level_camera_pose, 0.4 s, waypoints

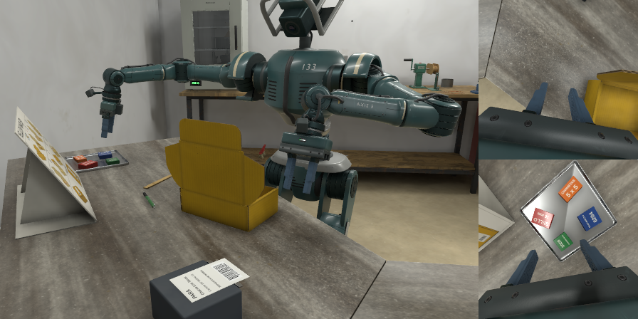R -508 336 1461, -21 98 -4, -8 2 100, 79. L 131 334 861, -22 92 -31, -82 -1 57, 40. Base. Camera 466, 0 30 96, 100 1 0
R373584615479598496492502600079 L533584465478592469418499557040 B500500500

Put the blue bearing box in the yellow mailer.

R365584625479598500502501600079 L533584465478592469418500557040
